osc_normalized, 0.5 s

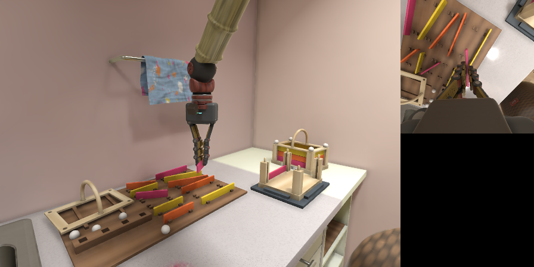R 625 -83 148, 1 0 -100, -81 -59 -1, 5. Base. Camera 115 313 351, 78 -60 -18, -61 -79 -1

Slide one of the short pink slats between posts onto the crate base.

[-0.272, -0.496, 0.083, 0.000, 0.008, 0.556, 1.00, 0.000, 0.000, 0.000]
